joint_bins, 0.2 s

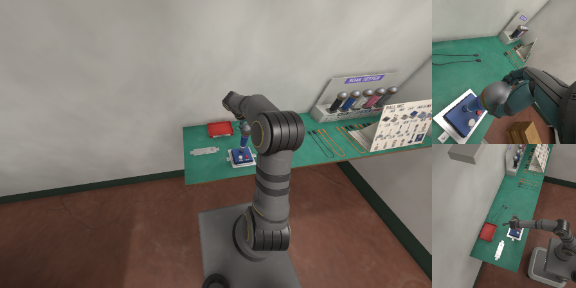R joints 11 25 12 94 -47 66 105, 513 -113 1028, 0 0 -100, 11 -99 0, 53, tips 12 6 104, 21 72 105, 5 72 106. Torso joints 590. Base. Camera 15 145 1557, 62 -12 -78, -18 -98 0

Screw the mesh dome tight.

123 139 125 111 136 149 145 121 128 128 128 128 128 128 128 128 128 128 128 128 128
